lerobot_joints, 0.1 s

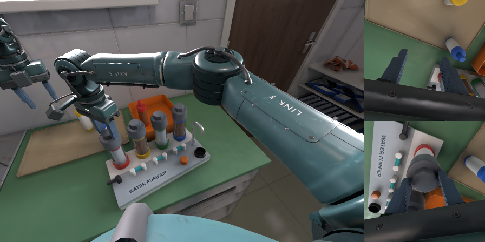R joints 95 -12 -95 56 -82 87 107, 484 121 1007, 0 0 -100, 64 77 0, 46. L joints 103 28 -107 41 -74 91 29, 624 316 1062, 0 -1 -100, 30 -95 1, 54. Torso joints 427. Base. Camera 110 -21 1360, 71 -18 -68, -25 -97 0
{"right_j1.pos": 94.9, "right_j2.pos": -11.6, "right_j3.pos": -95.4, "right_j4.pos": 55.7, "right_j5.pos": -82.2, "right_j6.pos": 87.4, "right_j7.pos": 106.9, "right_grip.pos": 41, "left_j1.pos": 102.7, "left_j2.pos": 28.3, "left_j3.pos": -107.1, "left_j4.pos": 41.5, "left_j5.pos": -74.0, "left_j6.pos": 91.1, "left_j7.pos": 29.4, "left_grip.pos": 49, "t1.pos": 427.3, "forward.pos": 0.0, "left.pos": 0.0, "turn_left.pos": 0.0}

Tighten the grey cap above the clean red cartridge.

{"right_j1.pos": 94.5, "right_j2.pos": -11.6, "right_j3.pos": -94.7, "right_j4.pos": 55.6, "right_j5.pos": -83.0, "right_j6.pos": 87.9, "right_j7.pos": 79.9, "right_grip.pos": 41, "left_j1.pos": 102.7, "left_j2.pos": 28.3, "left_j3.pos": -107.1, "left_j4.pos": 41.5, "left_j5.pos": -74.0, "left_j6.pos": 91.1, "left_j7.pos": 29.4, "left_grip.pos": 49, "t1.pos": 427.3, "forward.pos": -0.1, "left.pos": -0.1, "turn_left.pos": 0.0}
